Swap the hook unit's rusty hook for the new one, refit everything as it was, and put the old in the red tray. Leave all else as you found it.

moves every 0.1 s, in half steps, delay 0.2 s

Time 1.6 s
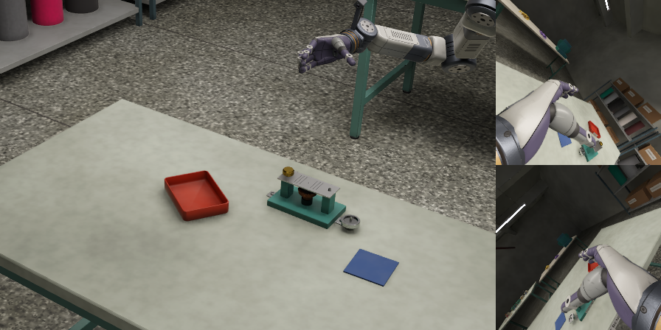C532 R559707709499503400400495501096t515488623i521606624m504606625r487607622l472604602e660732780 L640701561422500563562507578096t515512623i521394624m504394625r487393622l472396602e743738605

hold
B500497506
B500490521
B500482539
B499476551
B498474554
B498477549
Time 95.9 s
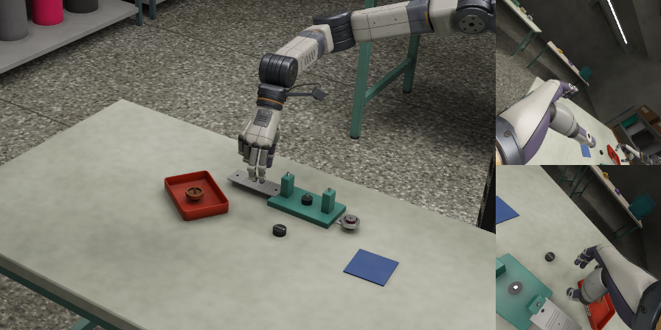C532 R526743637499600500463500407051t515514624i524580625m506580625r490540566l479539560e566700735 L683701552405500531531507595096t515512623i521394624m504394625r487393622l472396602e764738630

R607500469501492498500
R607502469501492498500
R607506469498492499500
R601518471498492499500e493494486
R592534474501492498500
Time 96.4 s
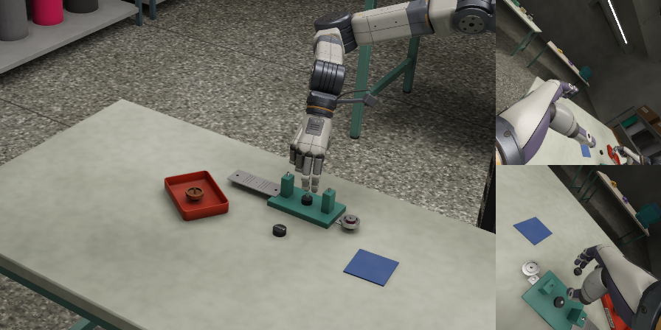C532 R553743629499600500469500405051t515514624i524580625m506580625r490540566l479539560e567701735 L683701552405500531531507595096t515512623i521394624m504394625r487393622l472396602e764738630

R571552480501492498500
R547562485500494500500
R525556493498494499500
R510540498
R502522501
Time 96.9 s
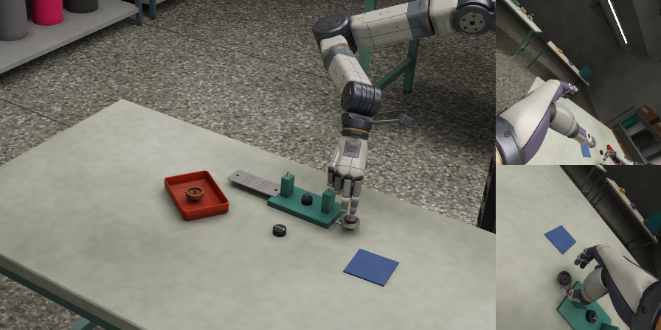C532 R569755625499600500475500403051t515514624i524580625m506580625r490540566l479539560e566704731 L683701552405500531531507595096t515512623i521394624m504394625r487393622l472396602e764738630

hold
hold
hold
R500510500
R500522500
R500528500
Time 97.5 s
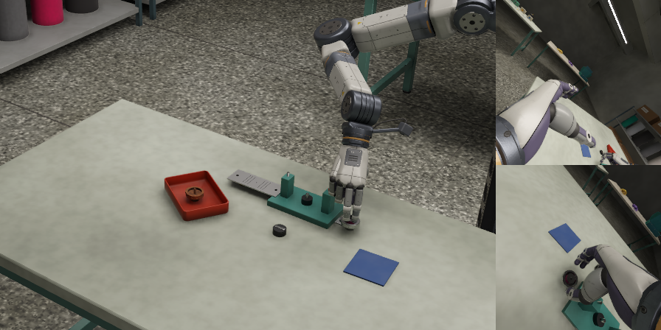C532 R569759625500600500476500403051t515514624i524580625m506580625r490540566l479539560e567705731 L683701552405500531531507595096t515512623i521394624m504394625r487393622l472396602e764738630

R500528500
R500526500
R500522500
hold
hold
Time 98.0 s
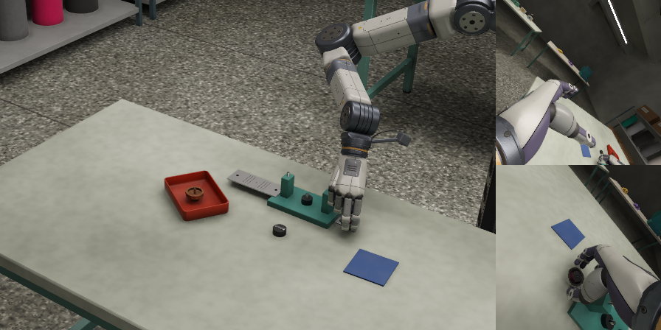C532 R569766625500600500476500403051t515514624i524580625m506580625r490540566l479539560e569709731 L683701552405500531531507595096t515512623i521394624m504394625r487393622l472396602e764738630

hold
Rt500505500i500490500m500489500
hold
Rt500505500i500495500m500495500
R500502500t500504500i500497500m500497500
Rt500501500i499500500m500499500
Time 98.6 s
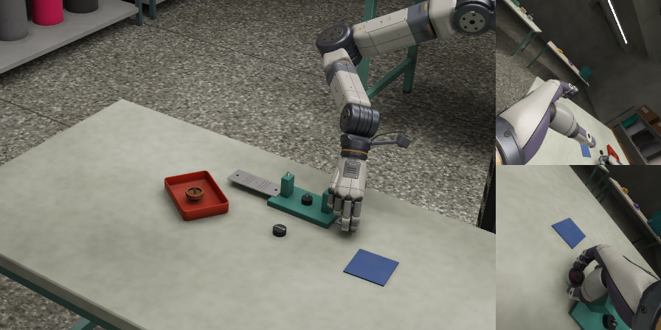C532 R569766625500600500476500403039t515517624i524571625m506571625r490540566l479539560e569709731 L683701552405500531531507595096t515512623i521394624m504394625r487393622l472396602e764738630

Rt501506499i499497500m500496499r500500498l500500499
Rt501512498i499495499m500494498r500500497l500500497
Rt501514498i500494499m500494498
R500494500t501514498i500493499m500492498r500500497
R500484500r500500497l501501498
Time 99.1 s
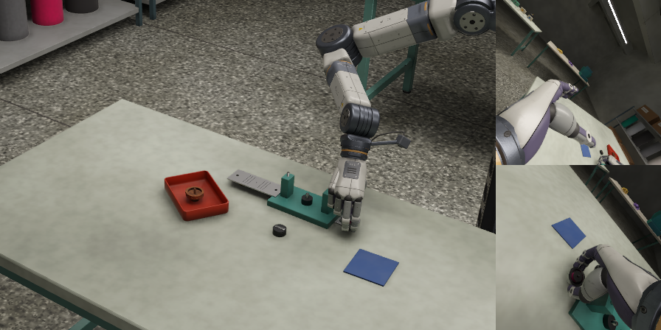C532 R569766625500600500476500403036t515520624i524571625m507571625r490540563l479539557e569709731 L683701552405500531531507595096t515512623i521394624m504394625r487393622l472396602e764738630

R497462501t500513498i499493499l501501498
R494436504r500500497l501501498
R490416509l500500498
R480408517r500501497l500500498
R463416530
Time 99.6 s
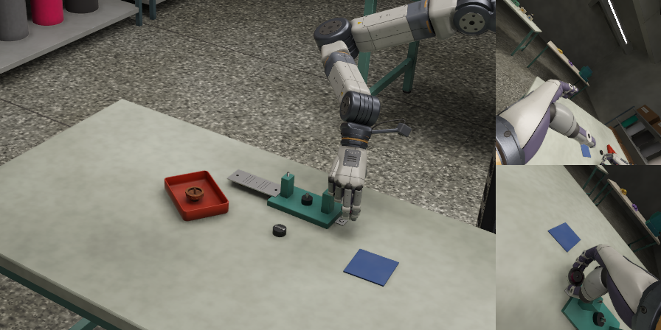C532 R568752626500600499475499403035t515520624i524570625m507570625r490540559l479540554e566703732 L683701552405500531531507595096t515512623i521394624m504394625r487393622l472396602e764738630

R446438545t501514497r500501498l500501498
R433468556
R424494561
R431522555r500501499l500501499
R447544543502500501500
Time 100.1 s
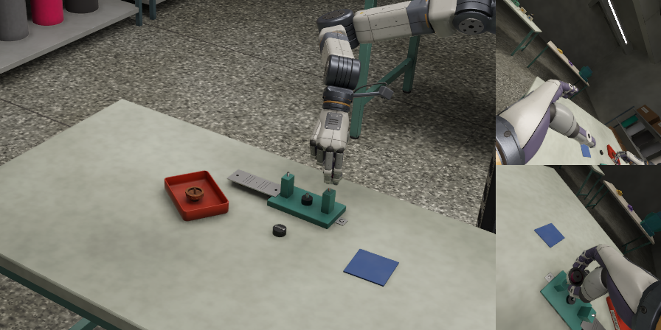C532 R554741637500600499476499403035t515520624i524570625m507570625r490541557l478541552e571703742 L683701552405500531531507595096t515512623i521394624m504394625r487393622l472396602e764738630

R467552525
R486546513r499501499
R497528503
R500512500
hold
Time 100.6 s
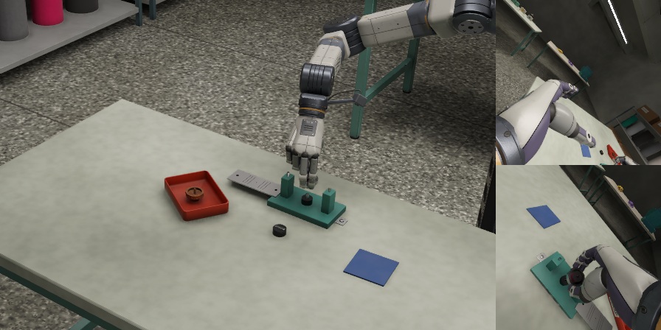C532 R546752644500600500476500403035t515520624i524570625m507570625r490543556l478542551e575707746 L683701552405500531531507595096t515512623i521394624m504394625r487393622l472396602e764738630

hold
R499508497
R499516497
R499518497
R500514500
R500512500
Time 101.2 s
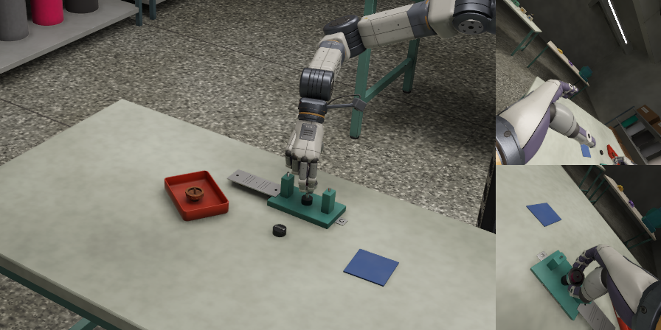C532 R546754643500600500476500403035t515520624i524570625m507570625r490543556l478542551e575708745 L683701552405500531531507595096t515512623i521394624m504394625r487393622l472396602e764738630

R500510500
R500508500
hold
hold
hold
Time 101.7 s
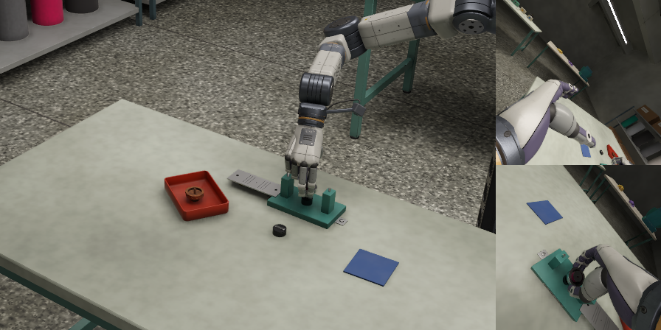C532 R546756643499600500476500403035t515520624i524570625m507570625r490543556l478542551e575709745 L683701552405500531531507595096t515512623i521394624m504394625r487393622l472396602e764738630

R500508500t503521495i498490497m499490497
R500512500t503527493i498487497m499487496
R500516500t503528492
R500516500t503529492i499486497m500486496
R500514500
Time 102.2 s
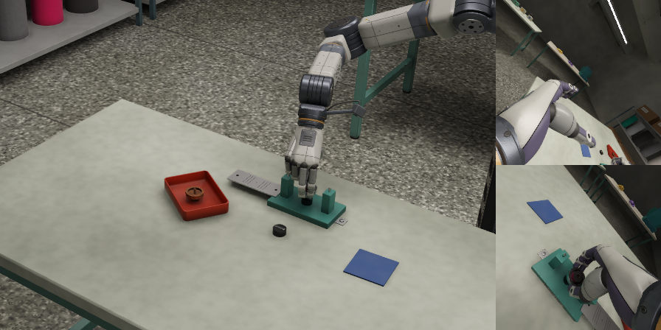C532 R546757643499600500476500403034t515520624i524569625m506569625r490543556l478542551e575709745 L683701552405500531531507595096t515512623i521394624m504394625r487393622l472396602e764738630

Ri498486496
Rt502527493i498488497m499487496
Rt502524494i498489497m499489496
Rt502522495i498490498m500490497
Rt502520496i498492498m500491497
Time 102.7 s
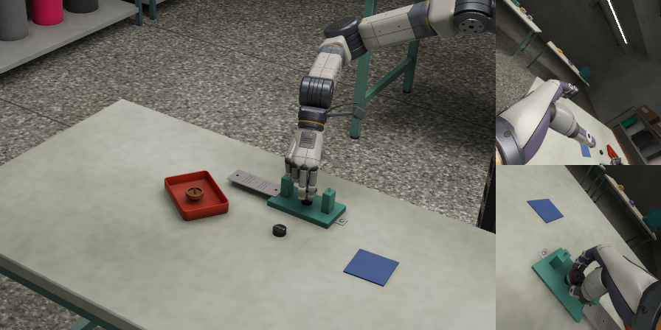C532 R546758643499600500476500403034t515520624i524568625m506569625r490543556l478542551e575709745 L683701552405500531531507595096t515512623i521394624m504394625r487393622l472396602e764738630

R499504502t502519496
R499502502t501510499i499496499m500496499
Rt500501500i500499500m500499500
Rt500498500i501502500m500502500
Rt500496500i501504500m500504500
Rt500493500i500510500m500509500r500499502l500499501
Rm500510500r501497503l501498505
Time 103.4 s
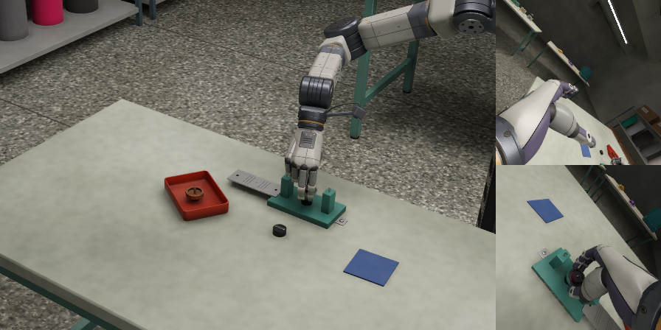C532 R546758643500600500476500403038t515518625i525571626m506571626r490543556l478542551e575709745 L683701552405500531531507595096t515512623i521394624m504394625r487393622l472396602e764738630

Rt500499500i499506500m500506500r500498506l500499503
Ri499501500m501501500r500499504l501498505
R501490498l500499504
R501476498r500500502
R493464491t500504500i500498500m500498500r500500504l501500503
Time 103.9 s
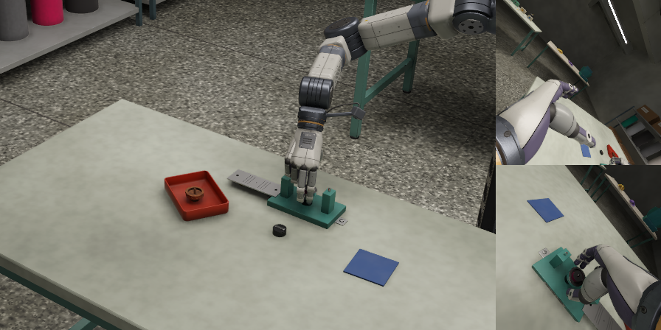C532 R546758643500600500476500403051t515514625i524579626m506580626r490540561l478540556e575709745 L683701552405500531531507595096t515512623i521394624m504394625r487393622l472396602e764738630

R482456477t501513498i500494499m500494498r500500502l501500500
R466470453t500504499i500497499m500497499r500500503l501500501
R453500428t501514498i499492499m500492498r500500499l500500499
R443522419t499496501i500501501m500501501r500500502l500500501
R444530426i500501501r500500501
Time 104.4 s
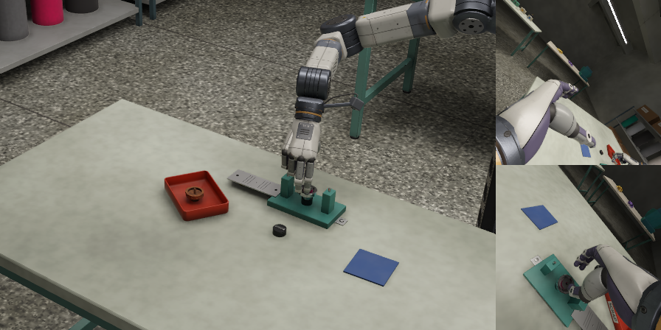C532 R542751636500600500476500403038t516522623i524575625m507575624r490540565l479539559e568703736 L683701552405500531531507595096t515512623i521394624m504394625r487393622l472396602e764738630

R450534438
R464534452
R479532467498500499500
R490522483
hold
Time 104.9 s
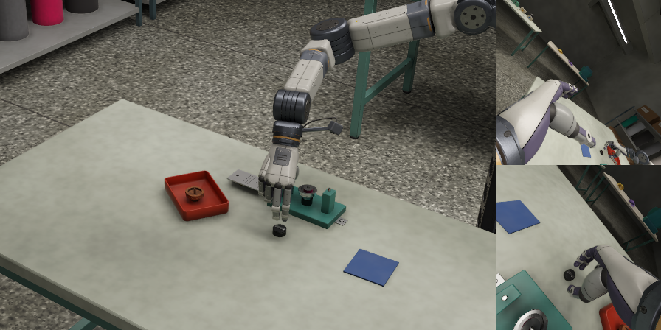C532 R530759620500600500476500403041t515519624i523575626m507576625r490540566l479539560e564704719 L683701552405500531531507595096t515512623i521394624m504394625r487393622l472396602e764738630

hold
R502500501
hold
R501506498
R501514498
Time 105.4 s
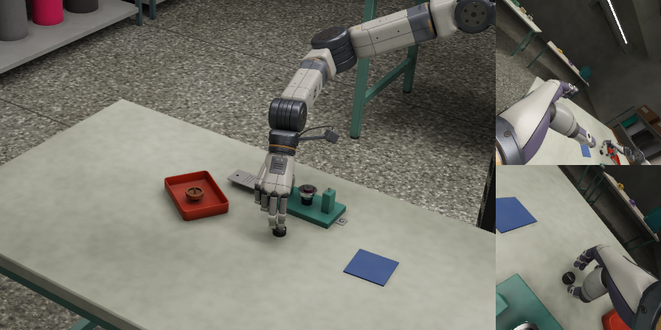C532 R529761619500600500476500403041t515519624i523575626m507576625r490540566l479539560e564705718 L683701552405500531531507595096t515512623i521394624m504394625r487393622l472396602e764738630

R500522500
R500524500
R500524500
R500522500
R500516500
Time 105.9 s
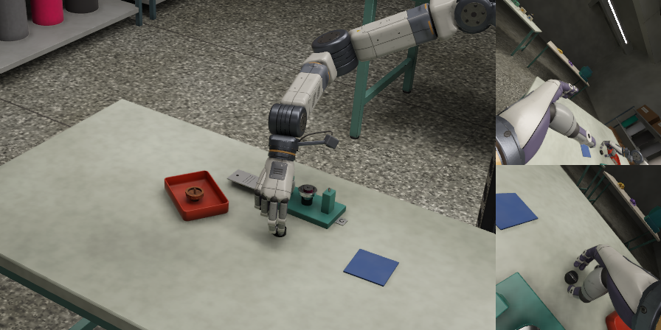C532 R529765619500600500476500403041t515519624i523575626m507576625r490540566l479539560e565708717 L683701552405500531531507595096t515512623i521394624m504394625r487393622l472396602e764738630

hold
hold
Rt500505500i500494500m500495500
Rt500506500m500489500
Ri500494500
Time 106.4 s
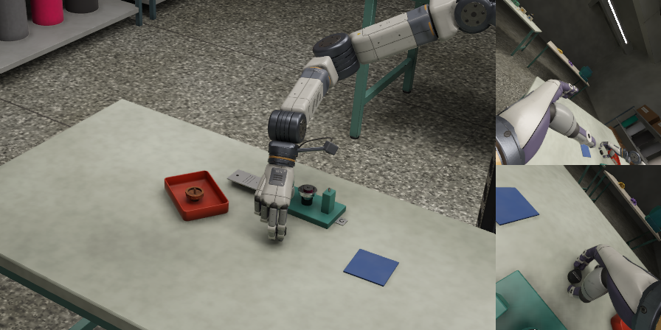C532 R529767619500600500475500403041t515519624i523575626m507575625r490540566l479539560e566709717 L683701552405500531531507595096t515512623i521394624m504394625r487393622l472396602e764738630

Rt500505500i500493500m500494500
Rt500504500m500498500
Rt500501499i500498499
Rt501505499i500498499m500496499r500500499l500500499
Rt501509498i500497499m499494498r500500497l501500497
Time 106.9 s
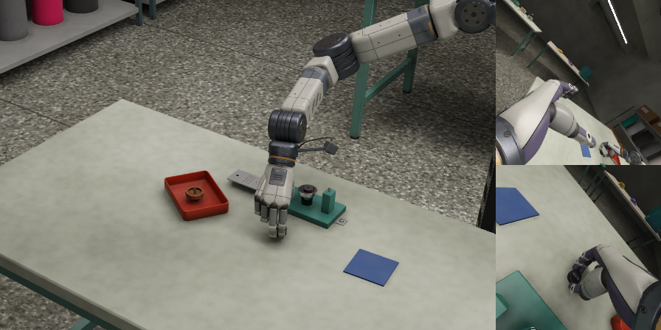C532 R529767619500600500475500403026t515525625i524566626m507566626r490540566l479539560e566709717 L683701552405500531531507595096t515512623i521394624m504394625r487393622l472396602e764738630

hold
R500488500t501510498i499495499m500494498r500500497
R503474503m500494498r500500497l501500498
R511450520l501500498
R525436539t500510498r500500497l500500498
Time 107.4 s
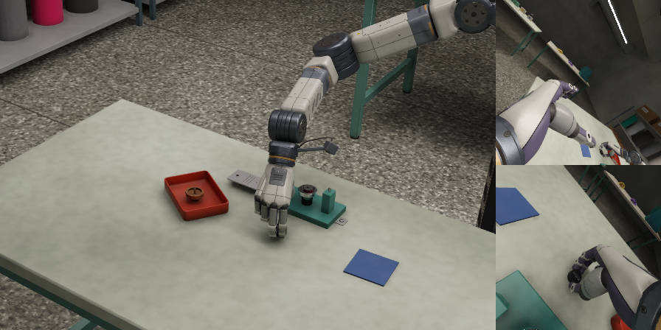C532 R529766619500600500476500403024t515526624i524565625m506564625r490540563l479539557e565708718 L683701552405500531531507595096t515512623i521394624m504394625r487393622l472396602e764738630

R539438551t500511498i500495499m500494498r500500497l500500498e495450568
R547452557t500513497m500493498l500500498e519500569
R546464565i499494498r500501497l500501498e540542569
R548468575t501512497i499495498l500501498e549548573
R547476574t501510498i499496499m500494498
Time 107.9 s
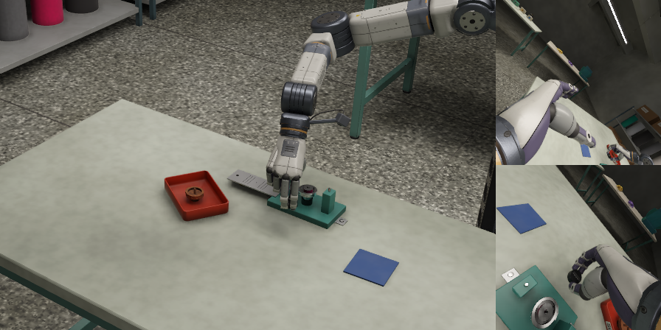C532 R538752630500600500476500403023t515526624i524565625m506564626r490540559l479539553e567703734 L683701552405500531531507595096t515512623i521394624m504394625r487393622l472396602e764738630

R535492556r500501499l500501499
R521504533l500501499
R507508514t501510498r499502499
Rt501509498i499497499
R500502500t501508498m500495498
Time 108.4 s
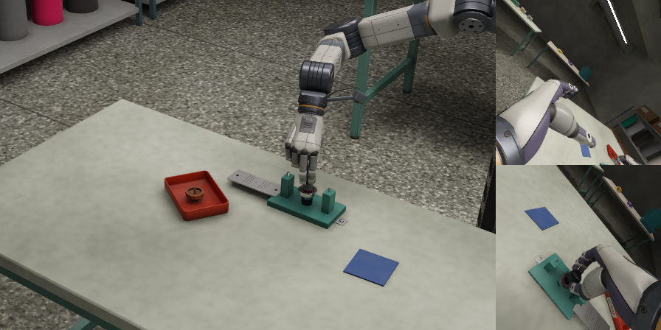C532 R546749644500600500476500403023t515526624i524565625m507564626r490541556l478541551e575709745 L683701552405500531531507595096t515512623i521394624m504394625r487393622l472396602e764738630

Rt501507498i500497499
Rt501508498r500500501
R498508499t501510498i500496499m499494498
R499518497t501513497i499495499m499493497r500501500
R499520497t501514497
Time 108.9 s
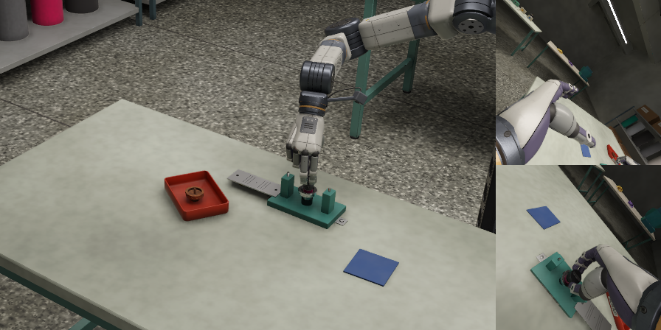C532 R546750644500600500476500403024t515525624i524564625m507564626r490542557l478541551e575709745 L683701552405500531531507595096t515512623i521394624m504394625r487393622l472396602e764738630

R501516498i499494499m500492497
R500512500
R500512500t500513497
R500508500t500512497i499495498m500493497
Rt500510498i499496499m500494498
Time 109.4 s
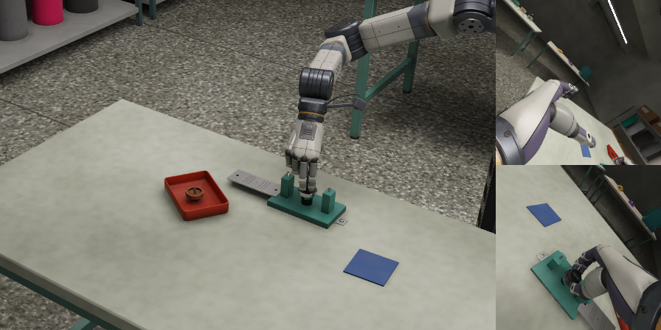C532 R546754643500600500476500403023t515526624i524564626m506564625r490543556l478541551e576710745 L683701552405500531531507595096t515512623i521394624m504394625r487393622l472396602e764738630

Ri499497499
hold
hold
Rt500506499i500498500m500497499
Rt500501500i500499500m500499500
Rt500498500i500502500m500502500
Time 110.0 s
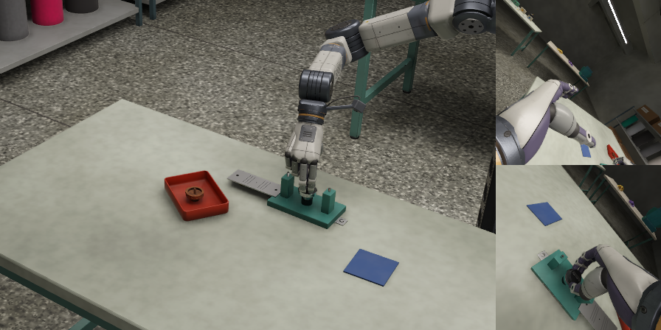C532 R546754643500600500476500403024t515525625i524565626m507564626r490543556l478541551e576711745 L683701552405500531531507595096t515512623i521394624m504394625r487393622l472396602e764738630

Rt500496500i500504500m500504500
hold
Rt500499500
Rt500501500m500502500r500498503l500500502
Rt500502500r500499503l500499503
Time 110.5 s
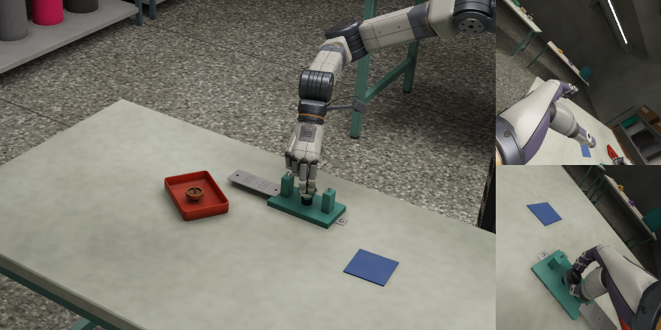C532 R546754643500600500476500403032t515522625i524569626m507568626r490543556l478541551e576711745 L683701552405500531531507595096t515512623i521394624m504394625r487393622l472396602e764738630

R500496500r500498506l501498506
R500484500
R501476507t500501500r500500504l500500503
R508478523r500500502l500500502
R510488533r500500502l500500502
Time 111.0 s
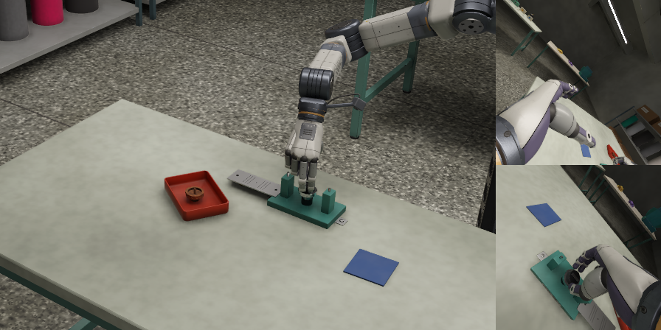C532 R546752644500600500475500403030t515524625i524569626m507569626r490541563l478539557e576710745 L683701552405500531531507595096t515512623i521394624m504394625r487393622l472396602e764738630

R506504527
R503514514r500500502
R501520507r500499501l501500501
R500522504r500499501
R500522504
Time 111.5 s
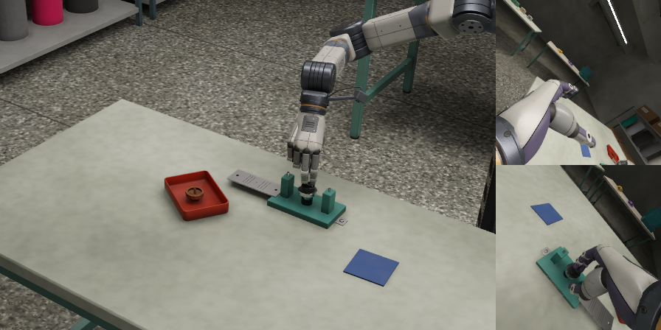C532 R548752649500600499476499403030t515524625i524569626m507569625r490541565l479539559e580712750 L683701552405500531531507595096t515512623i521394624m504394625r487393622l472396602e764738630

R499526506i500501500m499501500
R499526506
Ri500501500
hold
hold
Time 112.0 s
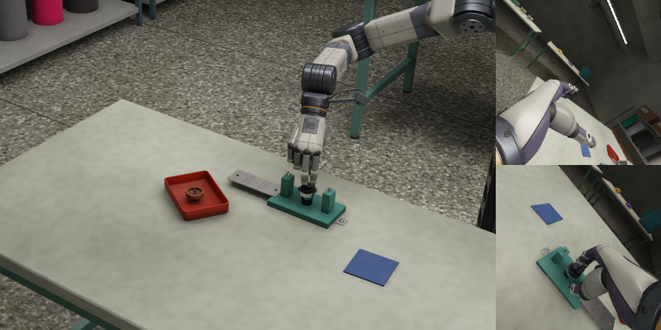C532 R548753649499600497476497403030t515524625i523569625m506569625r490540566l479539560e581713750 L684701552405500531531507595096t515512623i521394624m504394625r487393622l472396602e764738630

R499512506m500501501
R497496507t500494500i500508501m500508501
R487478510505508498500t500485500i500519500m500518500
R473460512502516501500i500519500m500520500
R447466523502522501500i500509500m500510500
R422488534502522501500i500499500m501500500
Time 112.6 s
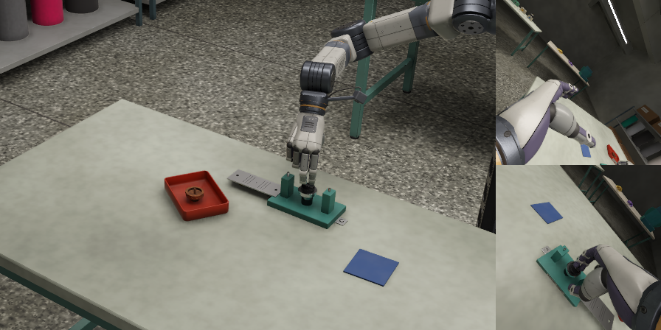C532 R546750650500600500472500404050t515516625i524581626m506581626r490540566l479539560e580712750 L683701552405500531531507595096t515512623i521394624m504394625r487393622l472396602e764738630

R407508541500522500500m500496500e496494500
R407522541500520500500e496494498
R417538536500520500500m500499500
R431546529500522500500
R456546521501520503500
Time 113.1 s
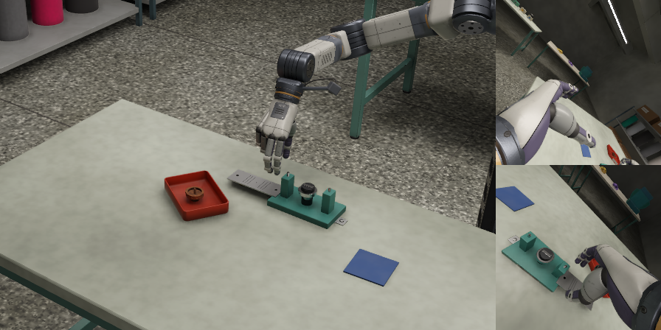C532 R524751660500600500453500412060t515509625i524584626m506585625r490540566l479539560e579711750 L683700552405500531531507595096t515512623i521394624m504394625r487393622l472396602e764738630

R479536508501514503500
R495522502
hold
hold
hold
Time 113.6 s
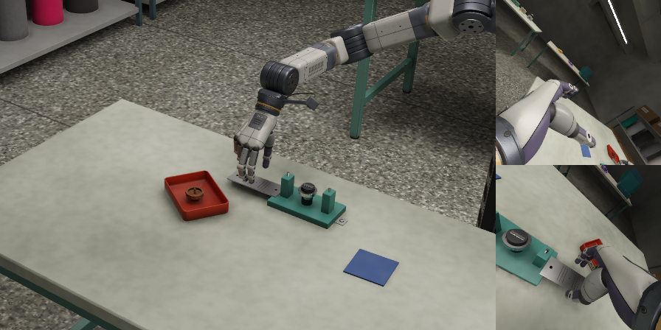C532 R518758663500600500444500417060t515509625i524584626m506585625r490540566l479539560e580713748 L683701552405500531531507595096t515512623i521394624m504394625r487393622l472396602e764738630

R500512500500502500500
R500524500
R500528500
R500526500
R500524500
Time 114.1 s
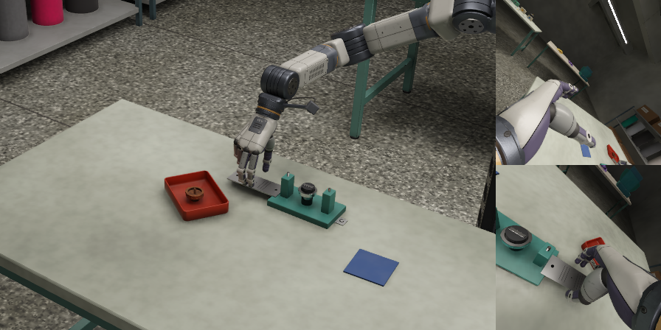C532 R518762663500600500444500417060t515509625i524584626m506585625r490540566l479539560e580714748 L683701552405500531531507595096t515512623i521394624m504394625r487393622l472396602e764738630

R500522500
R500514500
hold
hold
Rt500505500i500494500m500494500
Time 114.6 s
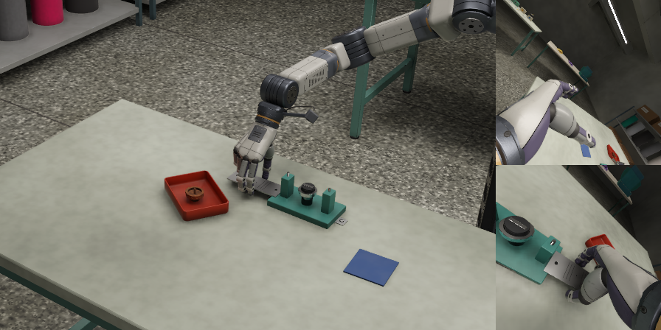C532 R518767663500600500444500417060t515509625i524584626m506585625r490540566l479539560e581716747 L683701552405500531531507595096t515512623i521394624m504394625r487393622l472396602e764738630

Rt500501500i500499500m500499500
Rt500506500i500498500m500497500r500500499l500500499
Ri500495500m500495500r500500501l500499500
Ri500495500m500495500
Rt500504500i500495500m500495500r500500501l500500501
Rt500500499i500499500m500499500
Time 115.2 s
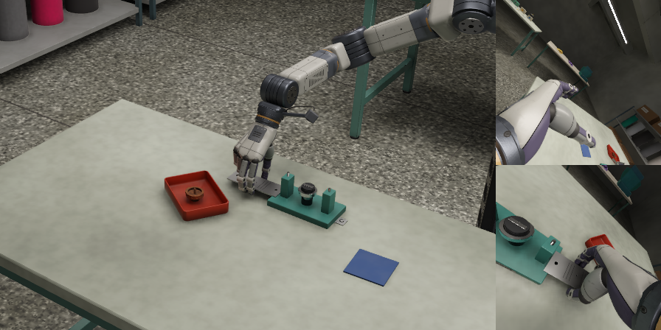C532 R518766663500600500444500417049t515515625i524579626m506579626r490540566l479539559e581716747 L683701552405500531531507595096t515512623i521394624m504394625r487393622l472396602e764738630

Rt500505499i500498499m500498499r500500499l500501499
Rt501509499i500496499m500496499r500500497l501500497
Rl501500497
R500498500t501509499i500496500m500496499r500500497l501501497
R500494500i499495500m500495499r500500497l501500497
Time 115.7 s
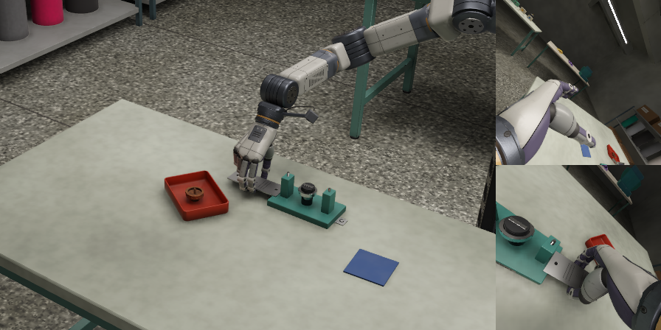C532 R518767663500600500444500417046t515516624i524577625m506577625r490540564l479539558e581716747 L683701552405500531531507595096t515512623i521394624m504394625r487393622l472396602e764738630

R500486500t500508499r500500497l501500498
R497472501r500500497l500500498
R494460504
R493446506r500501497l500500498
R496436505
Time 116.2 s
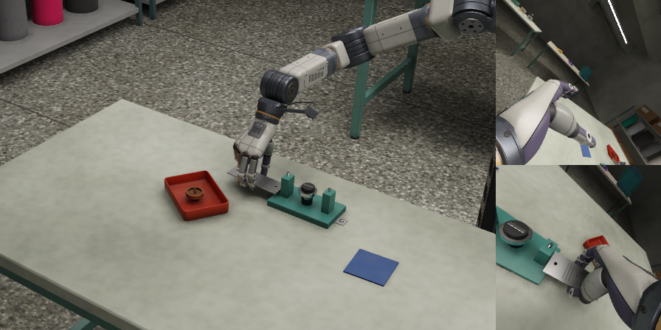C532 R517760663500600500444500417045t515516624i523576625m507576625r490540560l479540554e580714748 L683701552405500531531507595096t515512623i521394624m504394625r487393622l472396602e764738630

R505434498t500509499r500501497l500501498
R518442488
R537464474e494488504
R553484462r500501499l500501499e497494503
R562498457
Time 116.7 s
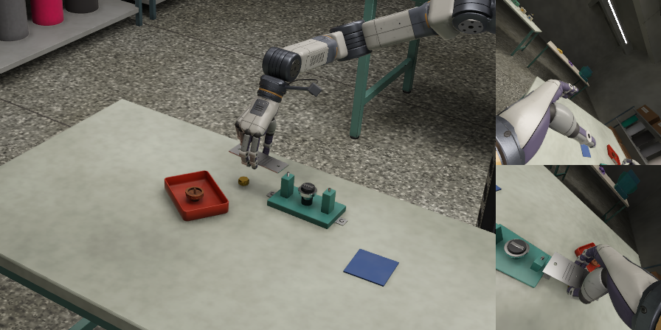C532 R520748661499600500444500417045t515516624i523576625m507576625r490541557l478541552e579711749 L683701552405500531531507595096t515512623i521394624m504394625r487393622l472396602e764738630

R564500456
R564502456498500499500m500497499r499501499
R564500456
R561500459
R556500461
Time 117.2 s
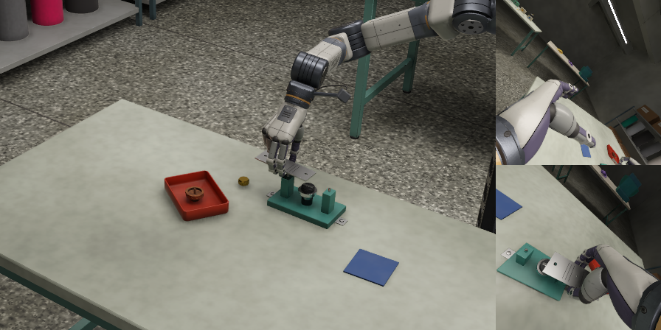C532 R538748649500600500443500418045t515516624i523576625m507576625r490542556l478542551e578712747 L683701552405500531531507595096t515512623i521394624m504394625r487393622l472396602e764738630

R543500470
R528500481
R515500491
hold
hold
